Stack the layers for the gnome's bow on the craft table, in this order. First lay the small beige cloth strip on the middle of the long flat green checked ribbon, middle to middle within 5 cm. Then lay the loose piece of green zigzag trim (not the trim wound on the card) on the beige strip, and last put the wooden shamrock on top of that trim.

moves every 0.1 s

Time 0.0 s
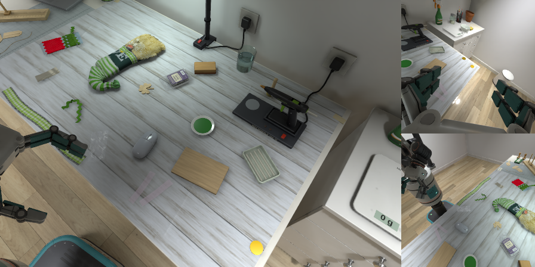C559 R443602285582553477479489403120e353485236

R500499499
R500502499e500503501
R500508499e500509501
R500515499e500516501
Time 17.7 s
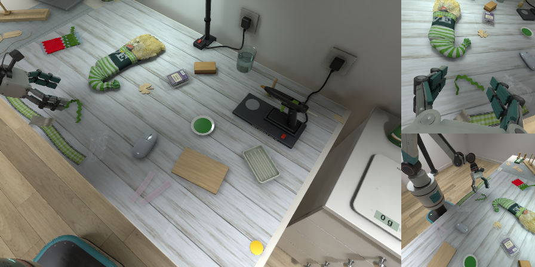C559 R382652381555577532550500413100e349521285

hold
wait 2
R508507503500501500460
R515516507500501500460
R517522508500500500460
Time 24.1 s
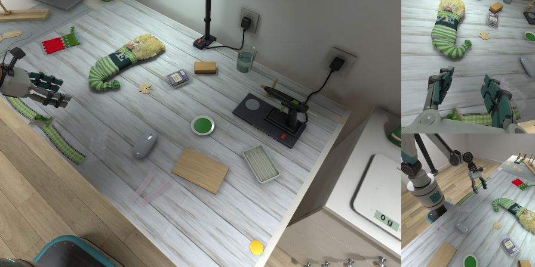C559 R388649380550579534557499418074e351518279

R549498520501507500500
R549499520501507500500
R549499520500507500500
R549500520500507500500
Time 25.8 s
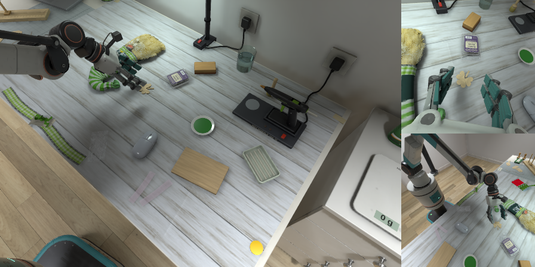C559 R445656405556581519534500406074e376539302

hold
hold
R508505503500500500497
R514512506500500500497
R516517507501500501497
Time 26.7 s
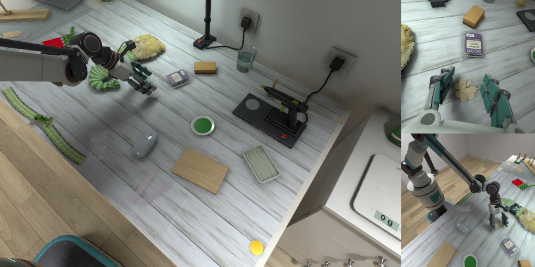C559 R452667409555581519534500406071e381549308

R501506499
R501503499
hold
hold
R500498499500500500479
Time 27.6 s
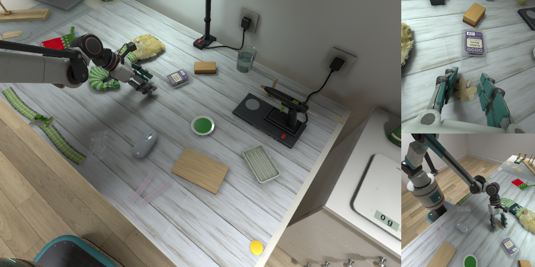C559 R452669409555581520534500406056e382550308

R501500499
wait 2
R500490498
R497478497
R488467493
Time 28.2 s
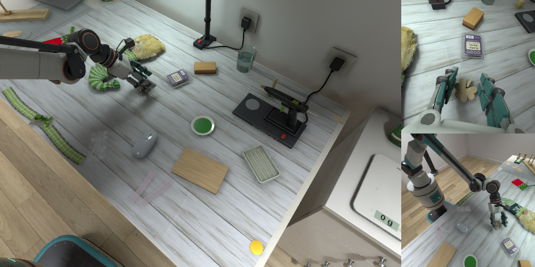C559 R451663408555581519534500406056e381547307

R477462488
R467466483
R459475481500501500500
R455485479
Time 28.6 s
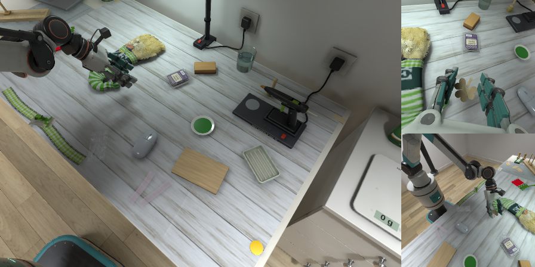C559 R435650401555581519533500406056e372534298

R453491478500501500500
R453495477
R453496476
R453497477500501500500
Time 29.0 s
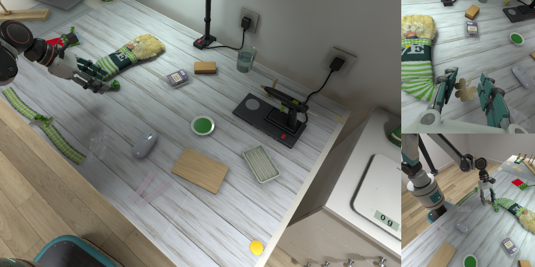C559 R414648391556581519532500405056e363526291

R452498477
R452500477499501501500
R453501476499501501500
R453501477
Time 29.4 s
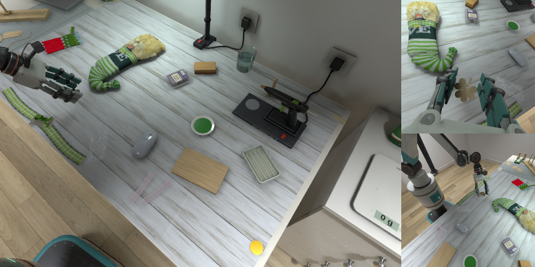C559 R393648381556581519531500405056e354522285

R452502478500501501500
R452505477
R453508478
R458515480
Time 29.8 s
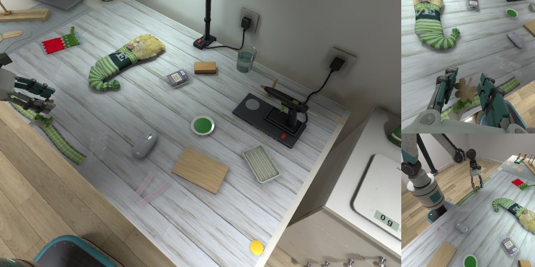C559 R372651372556581519531500405056e345520282

R465522483500501500500
R480525490
R493525496499501501500
R500519499
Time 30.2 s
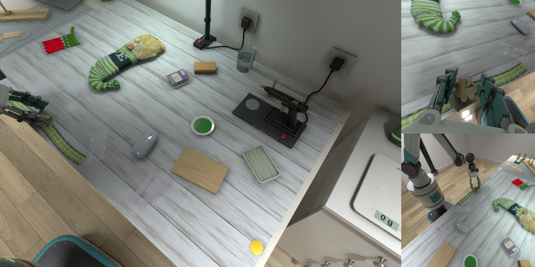C559 R365661369557580518530500405056e340524289

R501513499
R500510499
R500508500
R500504499
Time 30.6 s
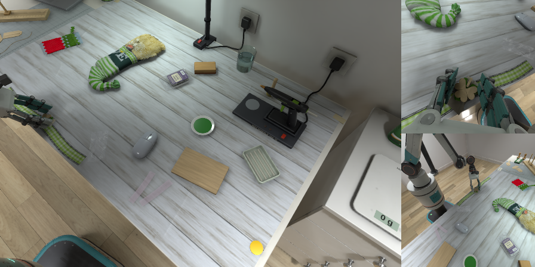C559 R365667369556581517530500405056e340528293

hold
hold
hold
R501499499500500500519
hold
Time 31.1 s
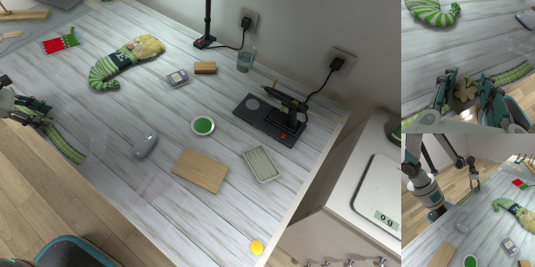C559 R365667369556581517530500404057e340528294

hold
hold
hold
hold
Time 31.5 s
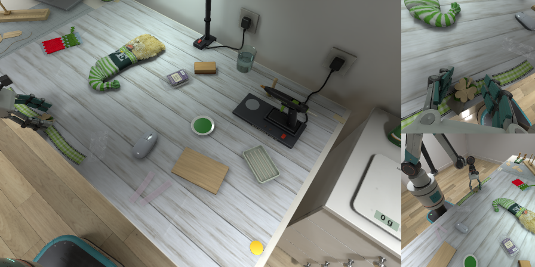C559 R365667369556581517530500404075e340528294

R500494499
R499486499
R496476498
R491466496
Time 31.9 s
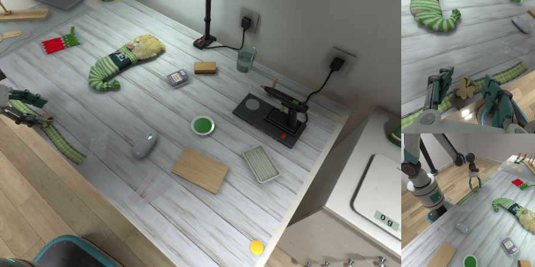C559 R364660369556581517530500404075e340525289

R487463494
R483466493
R484474494
R488483495
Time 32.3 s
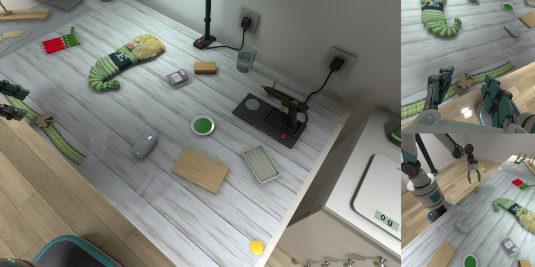C559 R357647366556581517530500404075e339517277

R492491496
hold
hold
hold
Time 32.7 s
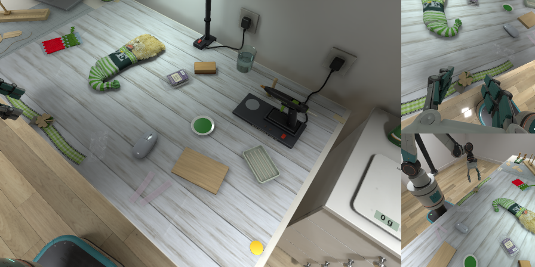C559 R356646366556581517530500404075e339516275

hold
hold
hold
hold
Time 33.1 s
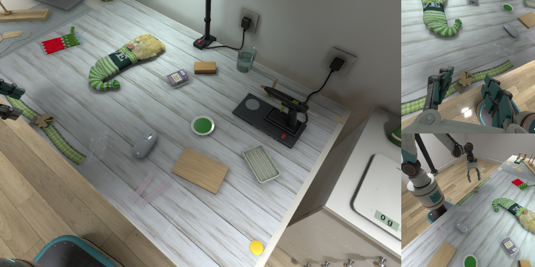C559 R356646366556581517530500404075e339516275

hold
hold
hold
hold
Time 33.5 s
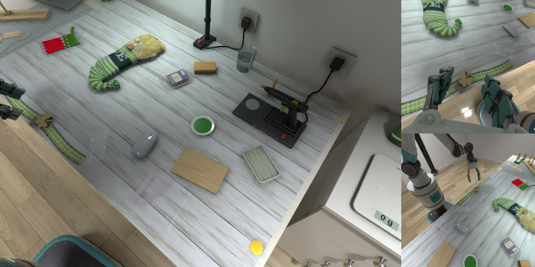C559 R356646366556581517530500404075e339516275

done
